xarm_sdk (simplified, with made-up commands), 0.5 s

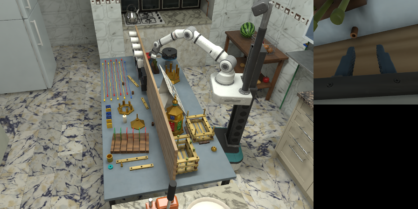R 729 -370 141, 36 -8 -93, -2 100 -10, 36. Base. Camera 519 1750 1369, 5 -77 -64, -100 -7 0
arm.set_servo_cartesian([729.4, -370.2, 140.7, -174.0, 20.8, -176.7])
arm.set_gripper_position(282)
base.move(0.0, 0.0, 0.0)

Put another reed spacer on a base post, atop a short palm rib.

arm.set_servo_cartesian([774.9, -416.9, 89.1, -171.1, 25.6, -190.8])
